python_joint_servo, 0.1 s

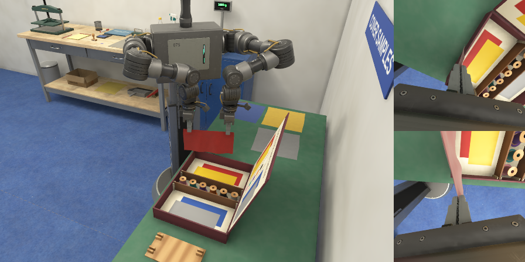R joints 98 5 -108 119 -71 -1 130, 390 -52 1002, 0 0 -100, 95 -31 0, 2. L joints 99 18 -111 114 -70 0 77, 450 127 1002, 0 0 -100, 95 -31 0, 2. Torso joints 837. Base. Camera 1509 -255 1752, -81 17 -56, 21 98 0
right.servo_j([1.711, 0.089, -1.892, 2.069, -1.231, -0.018, 2.267])
right.gripper.move(0.002)
left.servo_j([1.720, 0.311, -1.932, 1.994, -1.225, -0.001, 1.341])
left.gripper.move(0.002)
torso.move(0.837)
base.move(0.000, 0.000, 0.000)

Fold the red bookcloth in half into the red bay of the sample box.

right.servo_j([1.711, 0.083, -1.892, 2.062, -1.233, -0.015, 2.268])
right.gripper.move(0.001)
left.servo_j([1.720, 0.319, -1.932, 2.001, -1.225, -0.004, 1.340])
left.gripper.move(0.000)
base.move(0.000, 0.000, -0.017)
